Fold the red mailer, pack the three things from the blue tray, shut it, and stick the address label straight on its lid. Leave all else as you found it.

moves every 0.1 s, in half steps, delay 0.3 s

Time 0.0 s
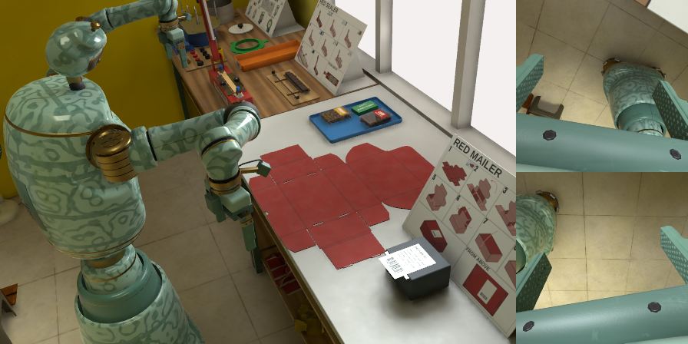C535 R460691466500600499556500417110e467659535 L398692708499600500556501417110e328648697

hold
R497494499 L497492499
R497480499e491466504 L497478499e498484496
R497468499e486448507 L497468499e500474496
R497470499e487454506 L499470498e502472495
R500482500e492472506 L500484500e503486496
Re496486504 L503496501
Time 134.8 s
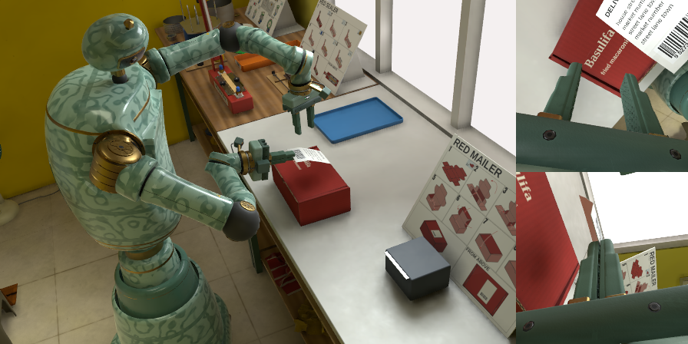C535 R495717574593517531517402505000e461700488 L506710598500600500421500439040e457652651

hold
hold
R502510499 L504504494500486500500
R504522500 L510512484500468500500
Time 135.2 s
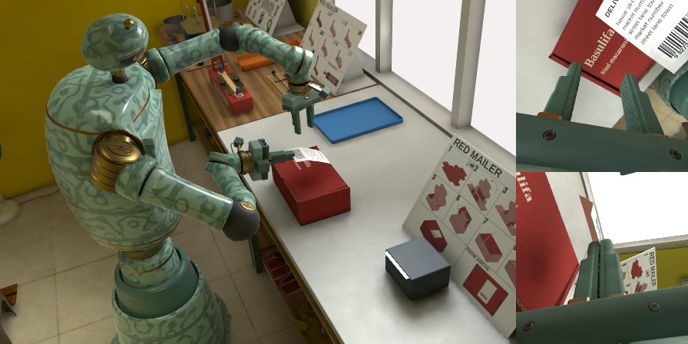C535 R495717574593517531517402506000e461700488 L506710599500600500421500439040e456652652

R506534499500502500500 L518520473500450500500
R506542499 L522526469500434500500
R504542498 L523528466498426501500
R501536497e496508504 L525530465498422501500
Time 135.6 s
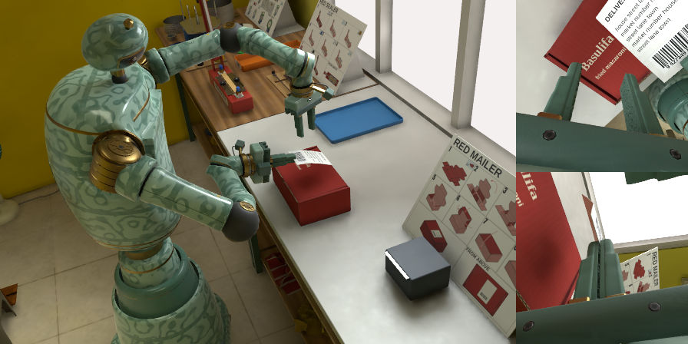C535 R495721574594517531516402506000e461700488 L507712596500600500432500426040e457652649

R496530497500502500500e496508506 L524532463500422500500
R493526499 L524532463500424500500
R493522499500500500500 L518538469500436500500
R495518498 L512544476500452500500
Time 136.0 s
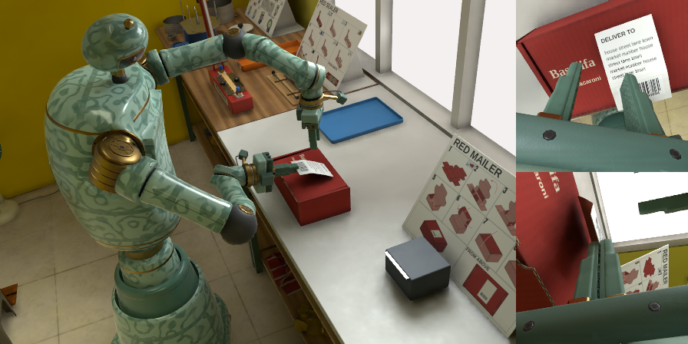C535 R496730574594517529516401505000e459704489 L514720588500600500491500400040e461653636

R495512498 L504550485500472500500
R496508500 L496552491499488498500
L492546497
L496536500
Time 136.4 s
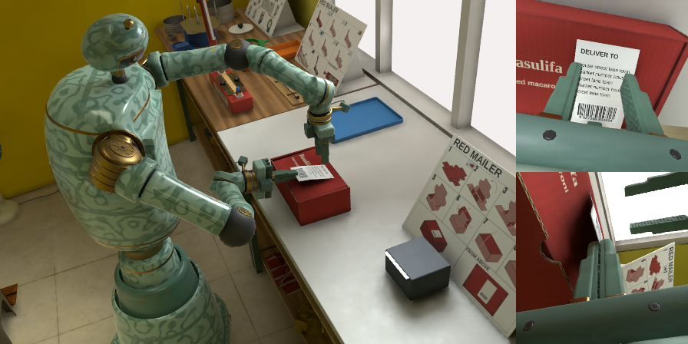C535 R495735574594517529516401505000e458706489 L517730582499600500529501404040e463659627

L497526499
L497518499
L497514499
L500512500
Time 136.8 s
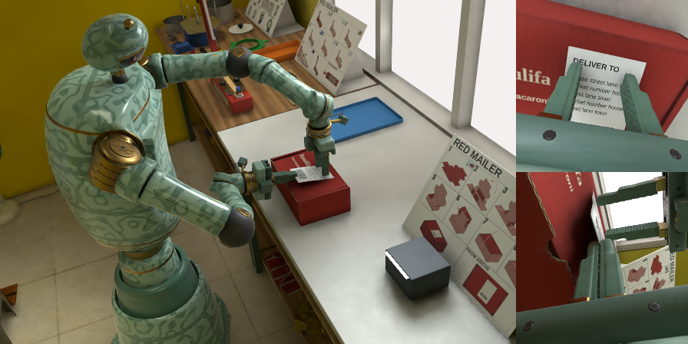C535 R495735574594517529517402505000e457706489 L516738582500600500530500405040e463664626

hold
hold
hold
R498494501500500500513
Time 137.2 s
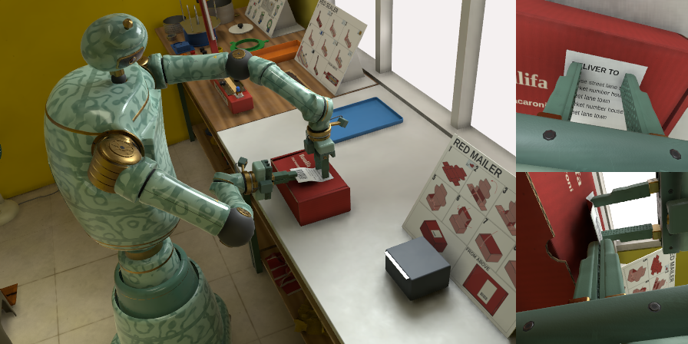C535 R495735574594517529517402505000e457706490 L516739582500600501530501405040e463664626

R497488499
R492488497
R489494496
R476494492
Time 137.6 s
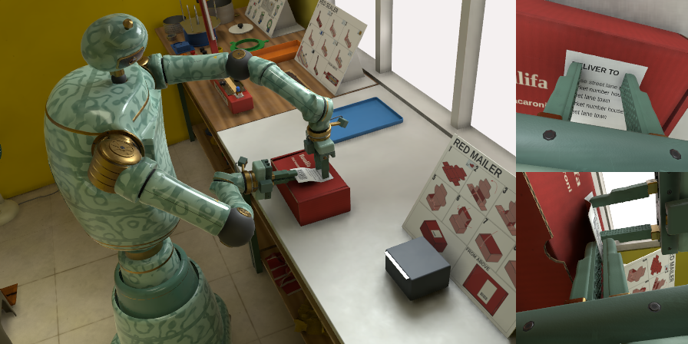C535 R495734574594517529517402505013e458706490 L516739582501600501530501405040e463664626

R464490487 L500508500
R479490477e495498478 L500500500
R501490466e504482469 L497488499
R514484448 L485474496
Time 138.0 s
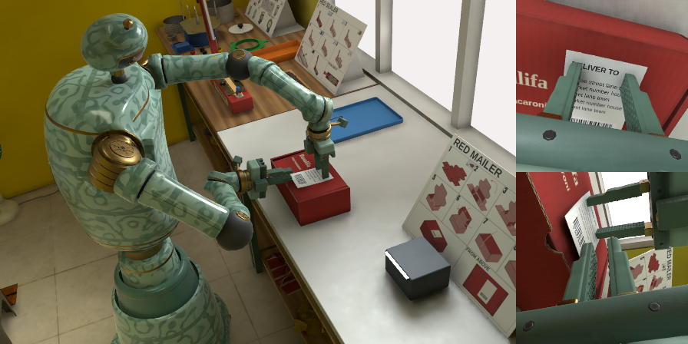C535 R489732572594518529517402505013e455708487 L516739582500600501530501405040e463664626

R519478435500500500540 L470470493e499464521
R522472428500500500540 L459482489
R526466427500500500540 L459502489
R528464427500500500514e492440430 L473516491
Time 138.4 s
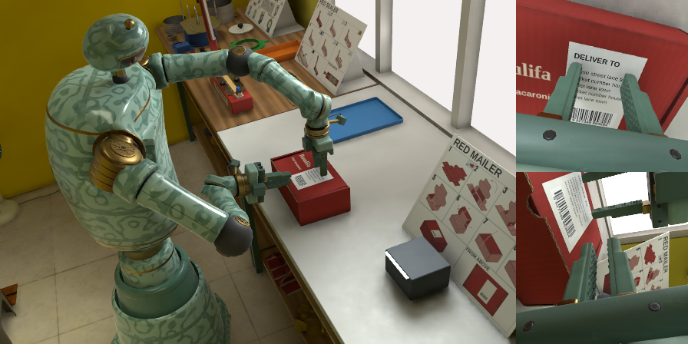C535 R491729561594518529517402505015e456702476 L513735581501600500530500405040e462660629

R529464429e488436432 L489524496
R529462429e480438434 L496524500
R528462427e472440436 L498518501
R528462430e465444439 L500508500
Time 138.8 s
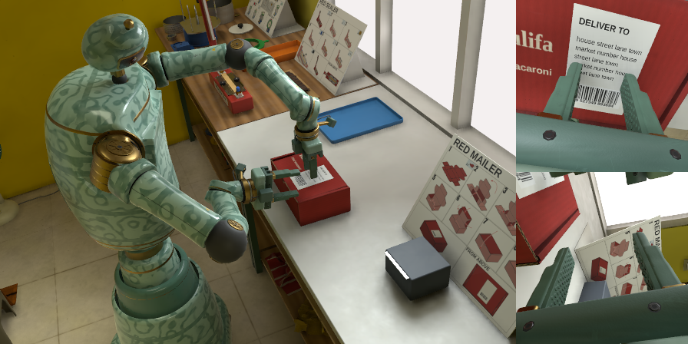C535 R498721545594518530517402505060e454689460 L507738579500600500530500405040e462659631

R526466436e462450447 L500504500
R521474449 L500496500
R514482466 L497486499
R507488483 L485476496
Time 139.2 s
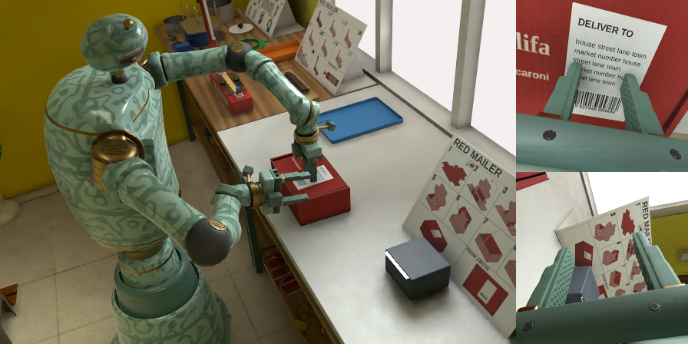C535 R503714531594517530517402505060e449679449 L507740579500600501530500405040e462660630

L470474493
R499498498 L461488488
L461502488
L474514493
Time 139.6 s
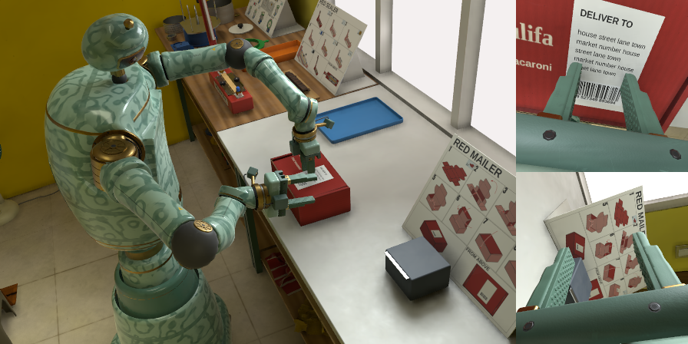C535 R506711525594518530517402505060e444673443 L505736578500600500530500405040e462658631

L487520497
L495522498
L497518499
L498510501
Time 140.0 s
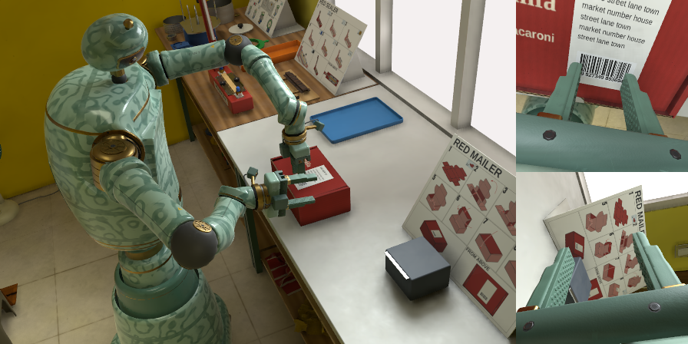C535 R506711525594517530517402505060e443673443 L498737576501600500530500405040e462656633

hold
hold
L500494500
L499480503498502501500
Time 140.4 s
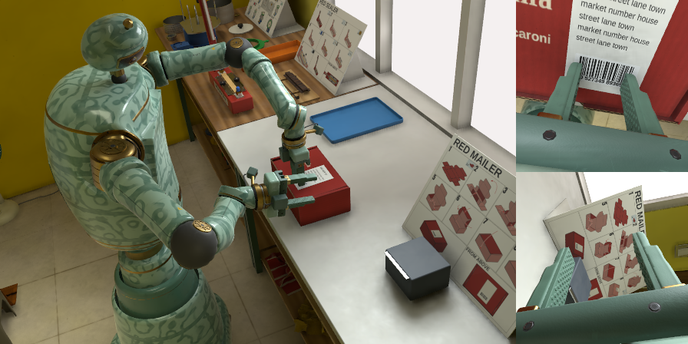C535 R506711525594517530517402505060e444673443 L498740576501600500530500405040e462658632

L498460505498506501500
L498448514500514500540
L497446530500530500540
L497448547500546500540
L495448561500560500517
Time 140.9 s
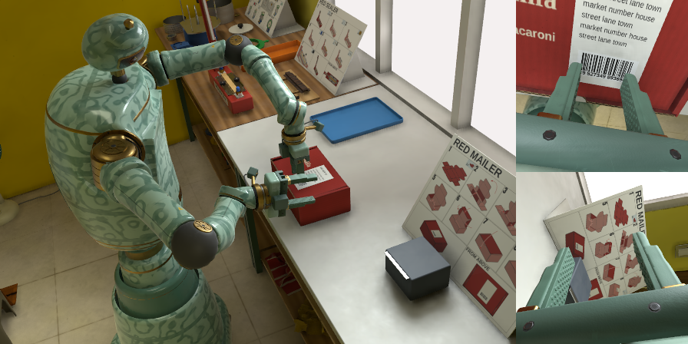C535 R506711525594517530517402505060e444673443 L498734577500600500526500404040e461653635

L493450571502570499500
L494450572502574499500
L494450572500576500500
L495452570500574500500
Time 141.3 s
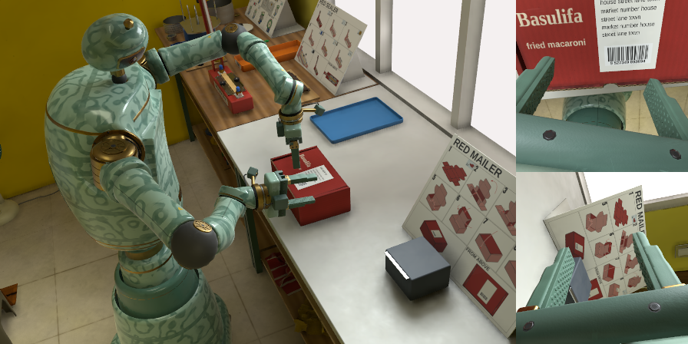C535 R506711525594517530517402505060e444673443 L497724586500600500495500400090e459650645

L496456567502566499500
L496466554502552499500
L496476536503536501500
L498488519503520501500
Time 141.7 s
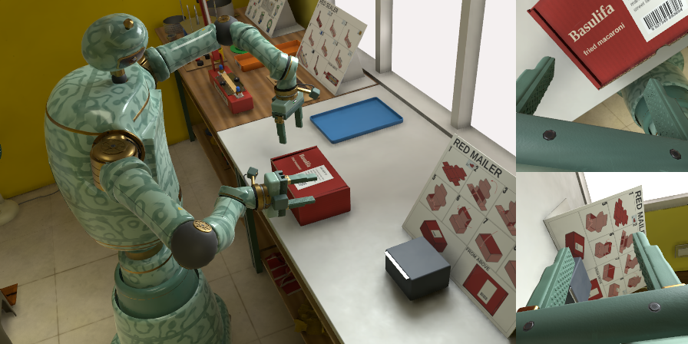C535 R506711525594517530517402505060e444673443 L495712604501600499437500423090e450649663

hold
hold
hold
hold
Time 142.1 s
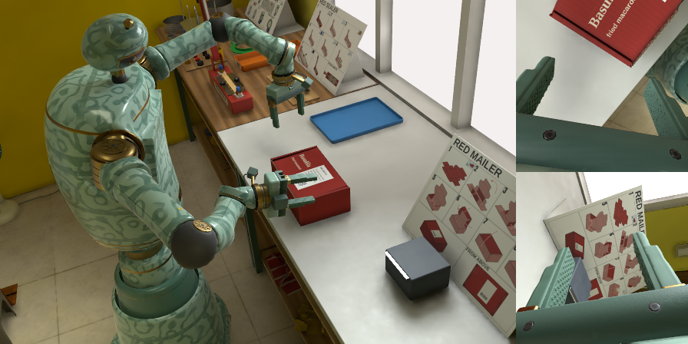C535 R506711525594517530517402505060e444673443 L495707611500600500420500440090e448649666

hold
hold
hold
hold
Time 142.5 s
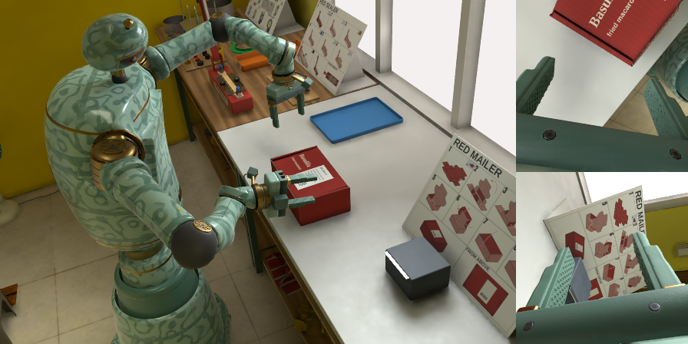C535 R506711525594517530517402505060e444673443 L495708611500600500420500440090e448649666

hold
hold
hold
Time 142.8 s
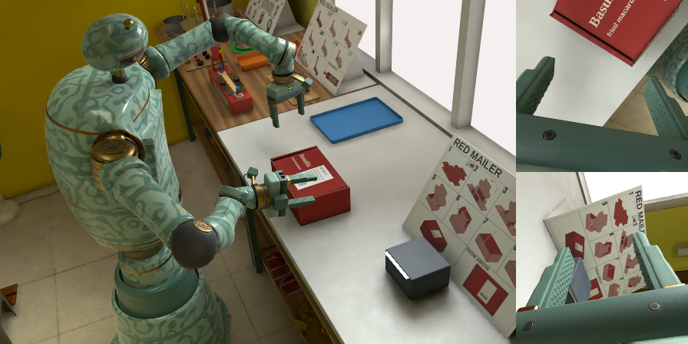C535 R506711525594517530517402505060e444673443 L495708611500600500420500440090e448649666

L498498501
done
